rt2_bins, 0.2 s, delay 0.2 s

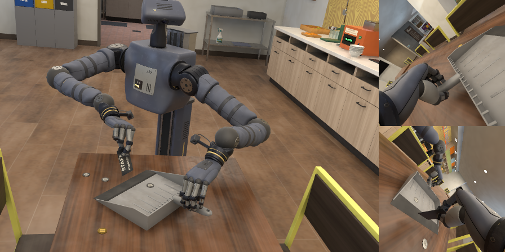R 495 279 92, 43 47 -77, 0 86 52, 0, tips 15 39 124, 24 47 125, 7 51 125, -10 43 56, -22 42 51. L 514 570 52, 28 10 -96, -96 5 -27, 19, tips 15 -28 125, 21 -61 125, 4 -61 126, -12 -61 122, -27 -58 109. Camera 1246 1041 661, -76 -52 -39, -60 79 11

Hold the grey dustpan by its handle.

0 142 110 129 115 126 125 255 128 128 128 128 128 128 128 128 128 128 128 128 128 128 128 130 122 130 136 128 126 245 128 128 128 128 128 128 128 128 128 128 128 128 128 128 128
